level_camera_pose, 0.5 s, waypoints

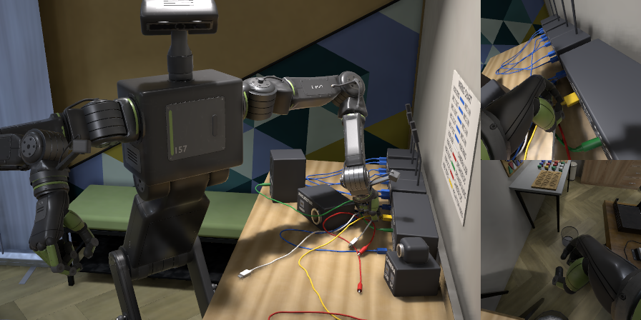R -270 505 840, 54 84 1, -33 22 -92, 8, tips 18 31 106, 18 64 108, 6 44 74, -10 40 66, -21 39 60. L 418 767 1528, 32 95 -5, -20 2 -98, 0, tips 14 -42 105, 20 -48 107, 6 -45 63, -10 -42 56, -22 -42 51. Base. Camera 794, 0 35 94, 100 0 0
R433626460554584501467522408008t500500500i500500500m500500500r500500500l500500500 L605692632532595495480502402000t500500500i500500500m500500500r500500500l500500500 B500500500

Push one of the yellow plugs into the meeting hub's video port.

R433626460555584501467522408008l501500499 L608692632533594496484501401000t509471478i506526475
